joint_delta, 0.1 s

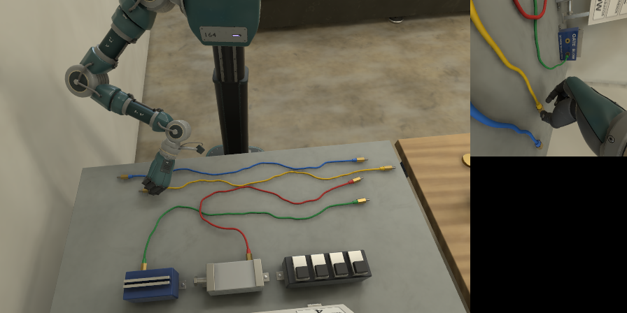R joints 36 47 -86 114 -12 -92 53, 435 -218 31, 14 -68 -72, 98 21 0, 9, tips 15 30 124, 15 65 125, 7 43 74, -10 40 66, -22 40 59. Torso joints 843. Base. Camera 843 141 910, -53 -8 -85, -10 99 -4

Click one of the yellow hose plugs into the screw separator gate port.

R490492497479489512510501t500500500i500500500m499500500r500500500l500500499 B500500500
